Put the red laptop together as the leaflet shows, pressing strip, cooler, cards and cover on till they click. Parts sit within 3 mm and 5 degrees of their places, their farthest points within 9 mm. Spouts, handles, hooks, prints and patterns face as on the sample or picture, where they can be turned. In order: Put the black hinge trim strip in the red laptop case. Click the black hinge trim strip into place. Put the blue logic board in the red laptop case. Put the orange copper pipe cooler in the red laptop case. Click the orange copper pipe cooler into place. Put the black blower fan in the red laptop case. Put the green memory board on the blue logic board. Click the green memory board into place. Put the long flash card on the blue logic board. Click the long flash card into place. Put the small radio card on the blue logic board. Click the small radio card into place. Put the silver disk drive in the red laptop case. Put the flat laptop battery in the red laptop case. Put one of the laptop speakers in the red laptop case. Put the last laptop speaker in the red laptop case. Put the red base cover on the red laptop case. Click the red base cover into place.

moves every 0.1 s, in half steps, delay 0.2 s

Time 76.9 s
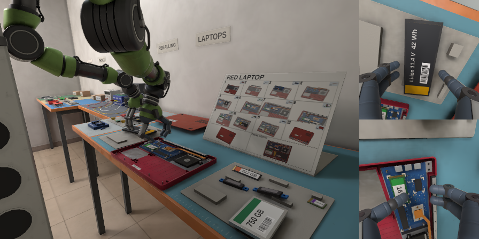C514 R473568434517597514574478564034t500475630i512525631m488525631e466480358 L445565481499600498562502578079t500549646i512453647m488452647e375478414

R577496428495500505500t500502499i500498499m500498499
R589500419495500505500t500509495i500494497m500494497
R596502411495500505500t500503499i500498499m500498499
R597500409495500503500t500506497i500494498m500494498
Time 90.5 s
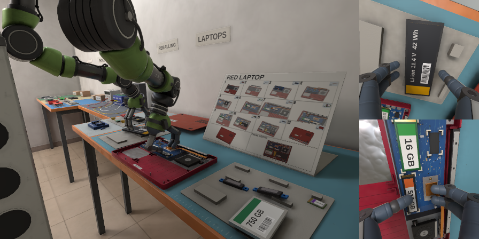C514 R482574417516598515572479566031t500481623i512529631m488529631e464480345 L445565481499600498562502578079t500549646i512453647m488452647e375477414

R506508501t500474513m500499500
R507492502t500474512
R504476501t500475510
R500474500t500478507
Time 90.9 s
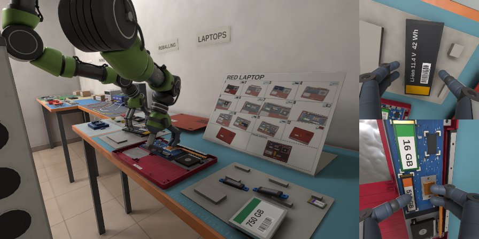C514 R482572418516598515572479566034t500477627i512528631m488527630e464481345 L445565481499600498562502578079t500549646i512453647m488452647e375478414

R499482496t500484503m500501500
Rt500493500
Rt500508497
Rt500515496
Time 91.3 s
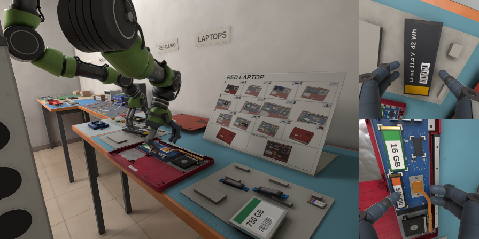C514 R483569418516598515572478565057t500454635i512528631m488528631e464481344 L445565481499600498562502578079t500549646i512453647m488452647e375478414

Rt500515496
Rt500509497
hold
R503494495t500505499i500491500m500491500
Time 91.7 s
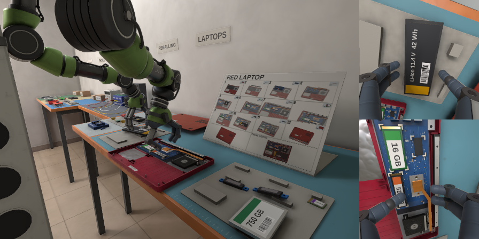C514 R483569418517597515572478565043t500468631i512528631m488528631e464481343 L445565481499600498562502578079t500549646i512453647m488452647e375478414

R512486489t500512500i500490500m500489500
R530482472500502500500t500506498i500496499m500496499
R553486454500504500500t500502500i500497500m500498500
R575492436500506498500t500503499i500498499m500498499
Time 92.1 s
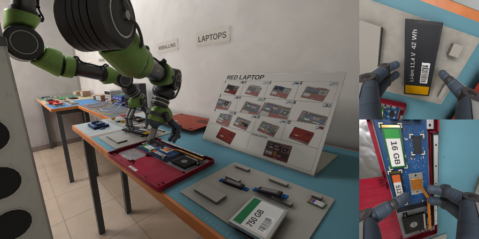C514 R485567416516597515573478565025t500478630i512520631m488520631e463480342 L445565481499600498562502578079t500549646i512453647m488452647e375478414

R592498422500506498500t500511495i500492497m500492497
R602498413500506498500t500503500i500498500m500497500
R607500408500506498500t500503498i500497499m500497499
R609500408500506498500t500497503i500502502m500501502
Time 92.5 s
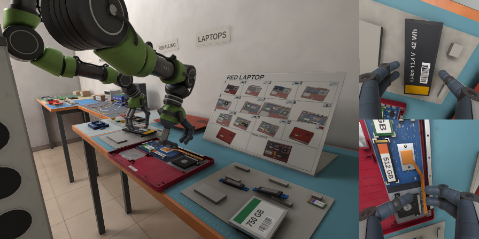C514 R499566404517597515575478563015t500484627i512516629m488516629e460480338 L445565481499600498562502578079t500549646i512453647m488452647e375478414

R609500408500506498500m500501501
R609500408500508498500
R609500408499508496500
R609500408499508496500
